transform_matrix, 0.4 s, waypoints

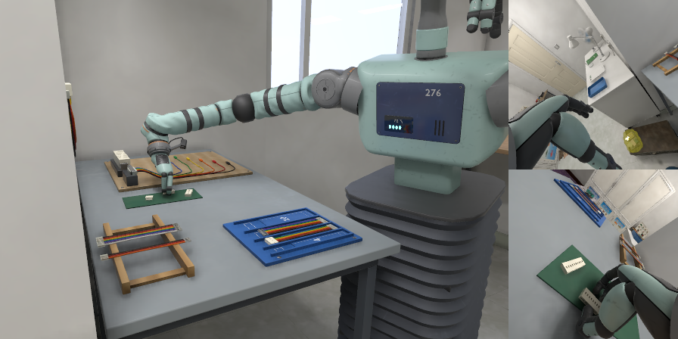R 427 -547 0, 0 0 -100, 49 87 0, 13, tips 14 21 90, 15 57 90, 6 36 61. L 428 177 386, 0 0 -100, -100 0 0, 81, tips 13 10 103, 18 -89 104, 3 -90 105. Base. Camera 980 292 330, -71 -65 -25, -68 74 0
right matrix: -0.874 0.486 0.001 0.427 0.486 0.874 0.000 -0.547 -0.001 0.001 -1.000 0.000; gripper: 0.013; thumb: 0.014 0.021 0.090; index: 0.015 0.057 0.090; middle: 0.006 0.036 0.061
left matrix: 0.001 -1.000 -0.002 0.428 -1.000 -0.001 0.003 0.177 -0.003 0.002 -1.000 0.386; gripper: 0.081; thumb: 0.013 0.010 0.103; index: 0.018 -0.089 0.104; middle: 0.003 -0.090 0.105
base: 0.000 0.000 0.000

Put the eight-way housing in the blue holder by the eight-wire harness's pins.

right matrix: -0.874 0.486 0.001 0.427 0.486 0.874 0.000 -0.547 -0.002 0.000 -1.000 0.000; gripper: 0.008; thumb: 0.015 0.025 0.091; index: 0.014 0.054 0.092; middle: 0.006 0.036 0.062
left matrix: 0.001 -1.000 -0.002 0.427 -1.000 -0.001 0.002 0.177 -0.002 0.002 -1.000 0.386
